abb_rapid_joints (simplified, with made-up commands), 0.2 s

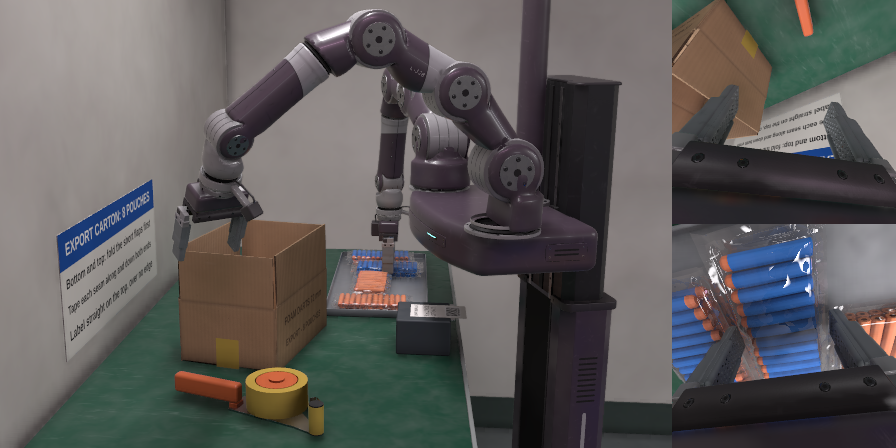R joints 88 60 13 93 0 13 -73, 76 -587 33, 0 0 -100, 26 97 0, 94. L joints 1 35 12 83 -147 -45 92, 562 107 284, 18 -38 -91, 90 43 -1, 94. Torso joints 757. Base. Camera 582 1532 658, -16 -96 -23, -99 17 0
T_ROB_R: MoveAbsJ [87.8,60.0,13.3,93.2,-0.1,13.2,-72.6], v10, fine, tool0;
T_ROB_R: g_MoveTo 93.8;
T_ROB_L: MoveAbsJ [0.5,35.1,12.0,82.6,-147.1,-44.6,92.5], v10, fine, tool0;
T_ROB_L: g_MoveTo 94.0;
Set_torso [757.2];
Set_base [0.0,0.0,0.0];

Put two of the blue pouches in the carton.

T_ROB_R: MoveAbsJ [87.8,62.4,13.7,91.4,-0.1,12.1,-72.6], v80, fine, tool0;
Set_base [0.1,-0.1,0.0];
